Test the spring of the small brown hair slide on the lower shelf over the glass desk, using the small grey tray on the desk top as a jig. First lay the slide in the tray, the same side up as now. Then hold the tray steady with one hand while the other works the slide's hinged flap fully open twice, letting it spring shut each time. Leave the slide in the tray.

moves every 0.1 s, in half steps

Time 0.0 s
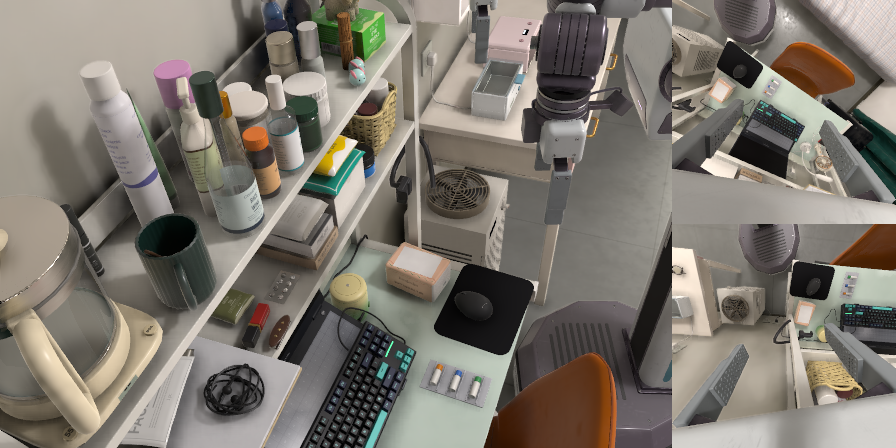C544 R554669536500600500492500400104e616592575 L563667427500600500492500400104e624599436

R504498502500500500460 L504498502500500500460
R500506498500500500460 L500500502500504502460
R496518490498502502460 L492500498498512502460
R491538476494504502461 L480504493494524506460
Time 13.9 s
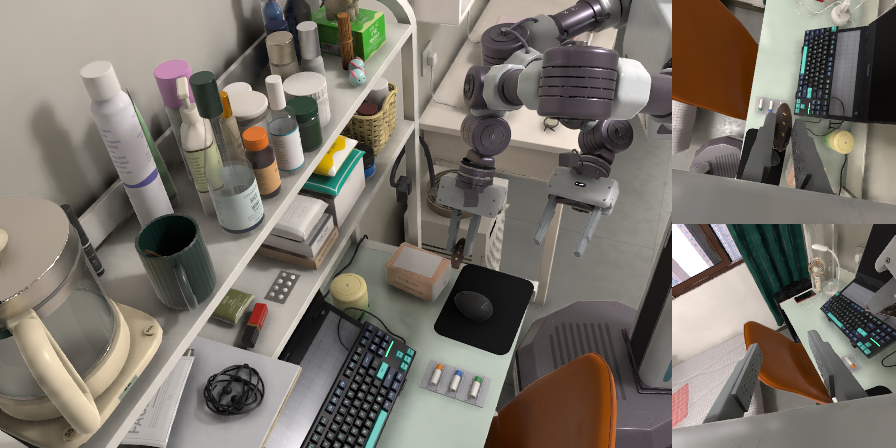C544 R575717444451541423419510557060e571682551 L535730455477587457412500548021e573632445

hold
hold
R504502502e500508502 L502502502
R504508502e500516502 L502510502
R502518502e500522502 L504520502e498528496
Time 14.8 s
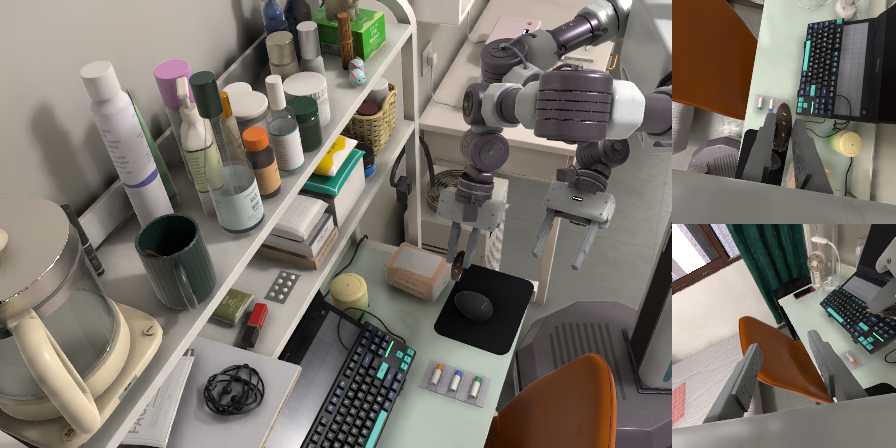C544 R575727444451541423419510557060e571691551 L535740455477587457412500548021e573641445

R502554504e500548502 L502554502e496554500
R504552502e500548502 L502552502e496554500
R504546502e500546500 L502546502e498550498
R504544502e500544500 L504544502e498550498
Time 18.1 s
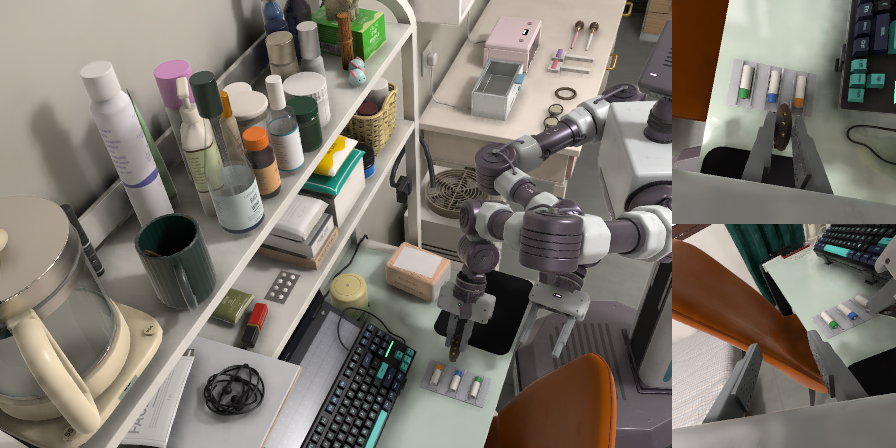C544 R575793444451541423419510557060e571759551 L535806455477587457412500548021e573709444

L498502496498498502500
L494508488496498504500
L489516480494500504500
L487520475492500504500
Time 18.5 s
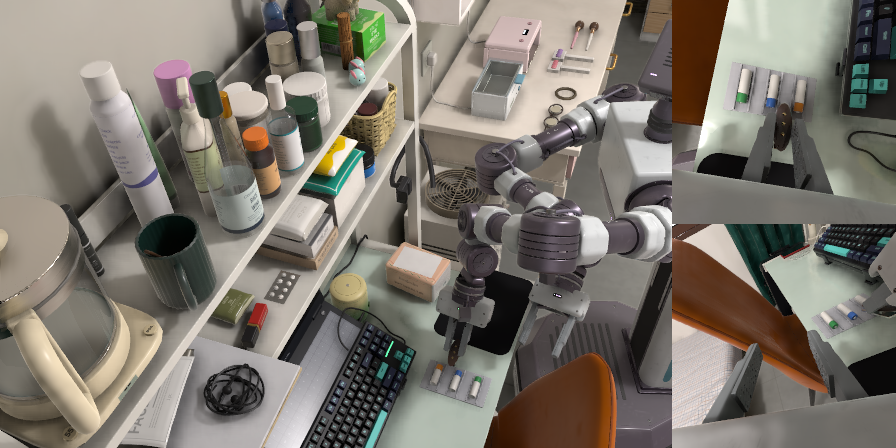C544 R575793444451541423419510557060e571759552 L534808453476586455412500548021e572711445

L491522482494500504500e486528497
L496520492e488528498
L500518500498500502500e488526500
L504514504
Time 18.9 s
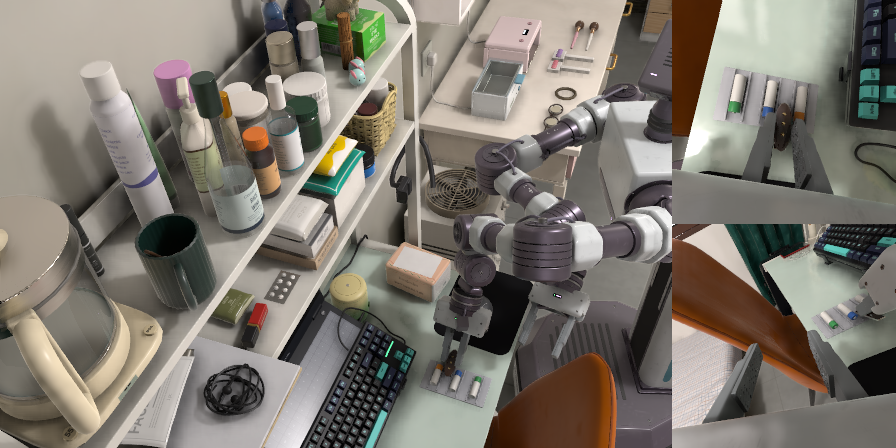C544 R575794444451541423419510557060e571759552 L532813450474584452412500547021e570715444

L504510506
L504508504
hold
hold
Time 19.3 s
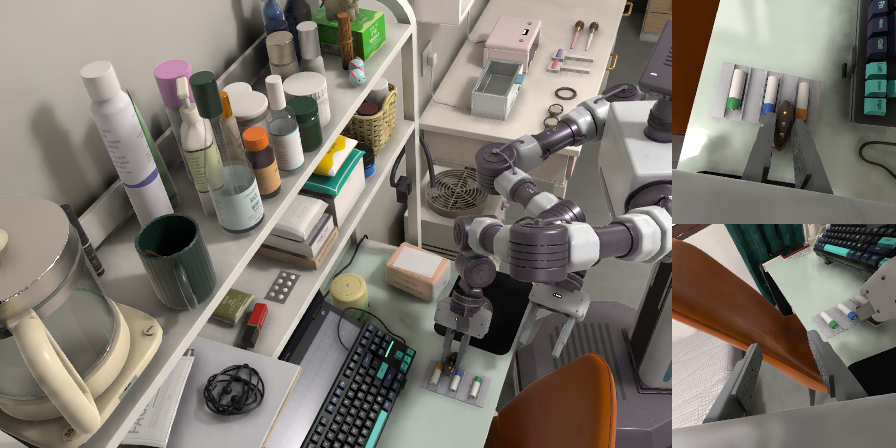C544 R575794444451541423419510557060e571759552 L533814451474584452412500547021e569716445

hold
L502500502502500500510
L502500502500500500508
hold
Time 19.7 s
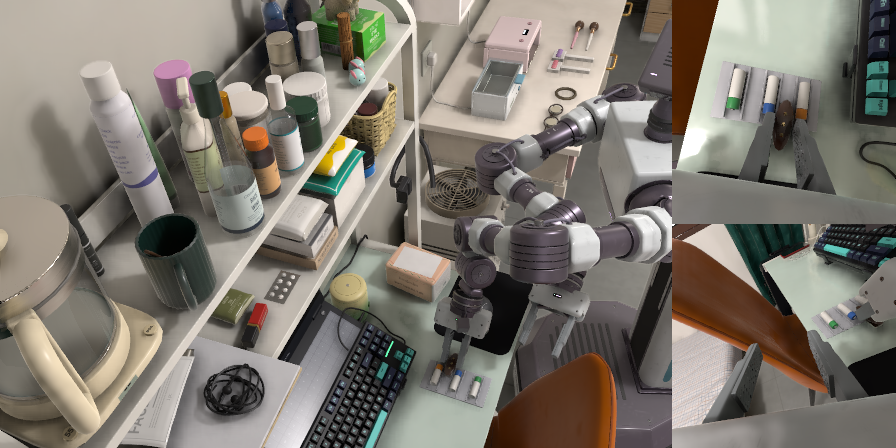C544 R575794444451541423419510557060e571759552 L533815451474584452412500547028e569717445

hold
L502496502
L504492504
L504488506502500500500
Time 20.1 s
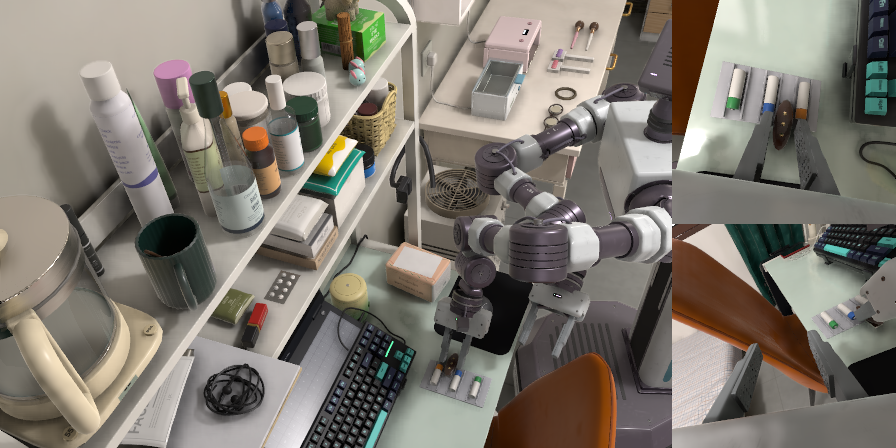C544 R575794444451541423419510557060e571759552 L533814451474584452412500547029e569716445

L506484512504500498500
L509482516506498496500
R498502500 L513488523512498492500e512484490
R490506498 L513498527520498491500e519482483
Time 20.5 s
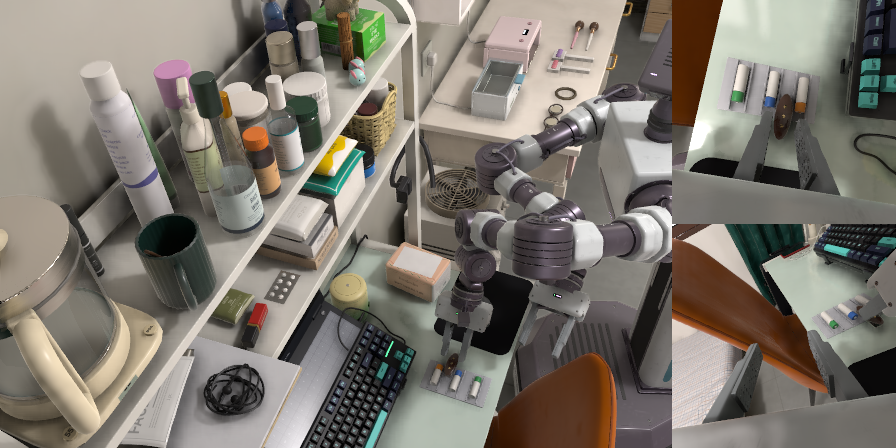C544 R575794444451541423419510557060e571759552 L534811454477587456412500547029e571713444

R480516495 L515506529527500487500e521484477
R470526493 L515508531529500485500e521494469
R460532490 L515508531529498485500
R456534490 L515508529527498487500
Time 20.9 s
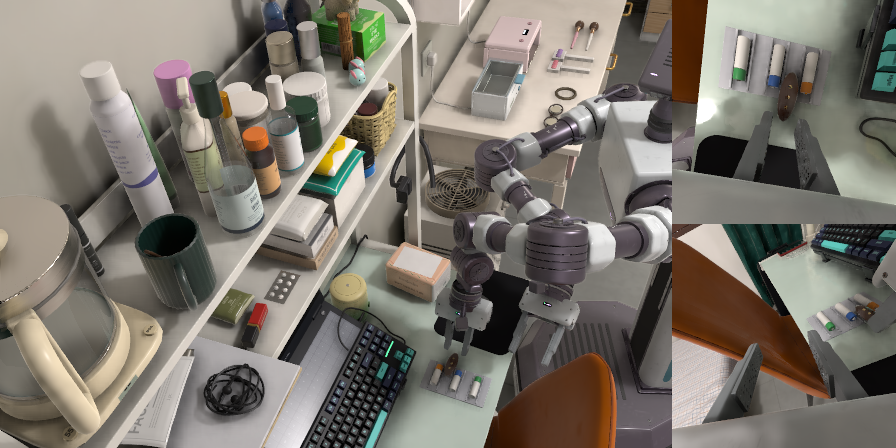C544 R569799442451541423419510558060e570757553 L537813460486595473411500546029e575711439

R458532490500500502500e500514506 L511506520518500491500
R464528493e502532508 L509502514512500494500
R476522495 L506500508
R486512497
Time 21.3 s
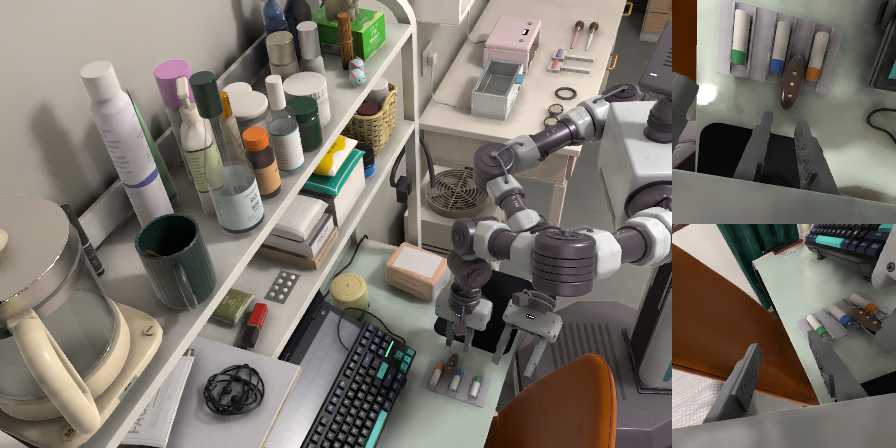C544 R561805440450541423419509558060e570761555 L538814462491598483411500546029e577713435

R496504500
R500500500 L502498502500500500500
hold
hold
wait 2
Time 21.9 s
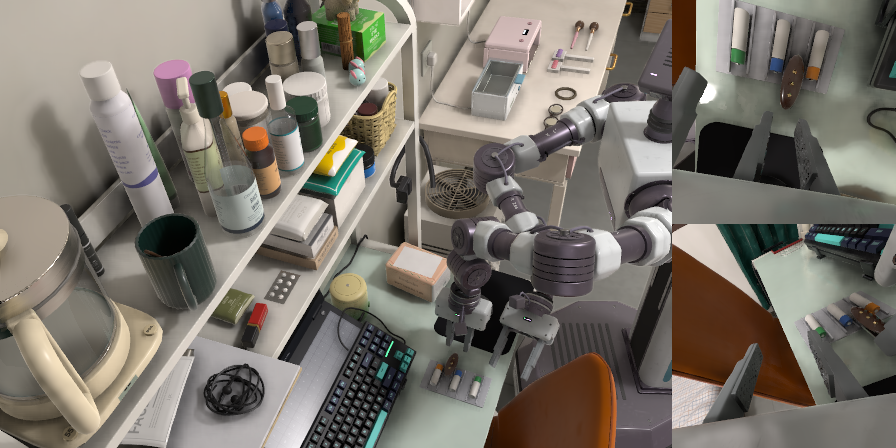C544 R560806439450540423419509558060e570761554 L538814463491598483411500546029e577713435

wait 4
R500498500
hold
hold
hold
R500500500 L504502502500500500471
R498504496e504520498 L504508500
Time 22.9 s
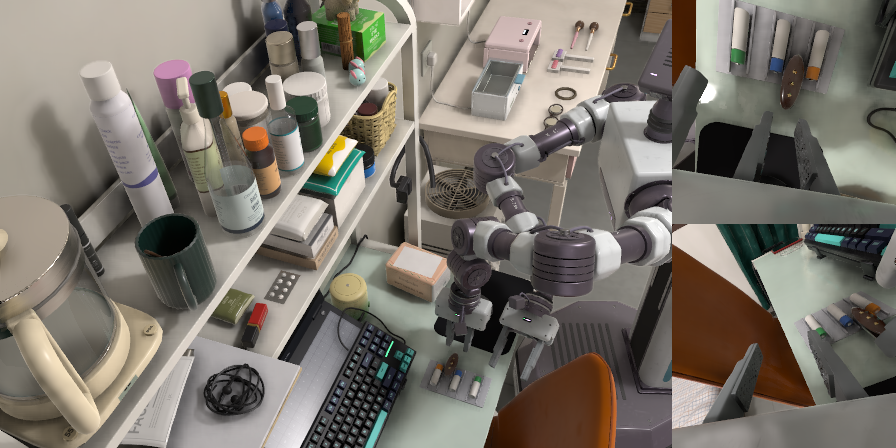C544 R560806439450540423419509558060e570761554 L538815463491598483411500546029e577713435

R494512490e508536496 L504516500
R492518488500500498500 L502520498
R492520488 L500516494
R494518490e508524494 L499510486
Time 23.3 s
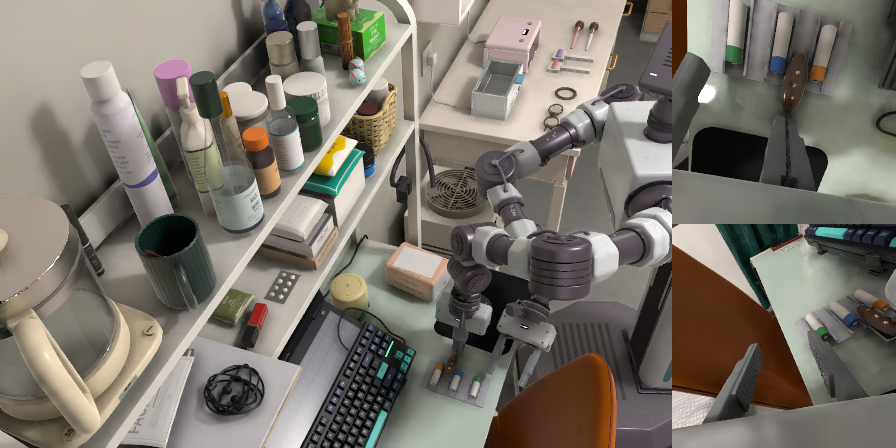C544 R558810437451541423419510558060e572766553 L538818462491598483411500546000e576715435

R498516496e508530498 L493504482
R500512500e506526502 L489500478
R500508502e504514500 L489498478
R502504502 L491498478
